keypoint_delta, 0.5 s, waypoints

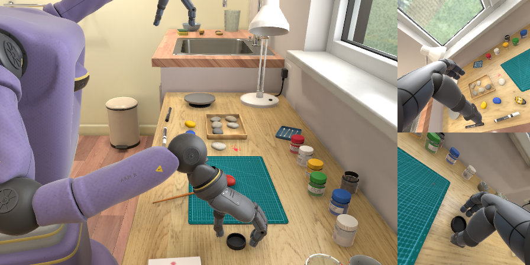R 80 447 491, -1 100 0, 97 0 -25, 51, tips 16 7 105, 26 74 106, 7 74 106. L -69 95 967, 0 100 0, -97 0 -23, 83, tips 17 11 104, 26 -92 107, 7 -92 107. Camera 471, 0 42 91, 100 -1 0

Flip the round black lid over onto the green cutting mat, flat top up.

R500515500t500499500i500501500m500501500 L499500500501500500501500500
